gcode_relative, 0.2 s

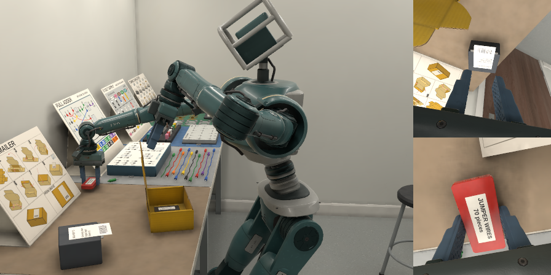R 625 -325 26, -1 0 -100, 97 -22 -1, 45. L 400 195 316, 42 2 -91, -2 100 1, 30. Base. Camera 441 1437 656, -15 -96 -25, -99 16 0

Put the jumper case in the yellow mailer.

T1 G91 G1 X-8.4 Y4.2 Z40.0 A0.0 B0.0 C0.0 S42.4
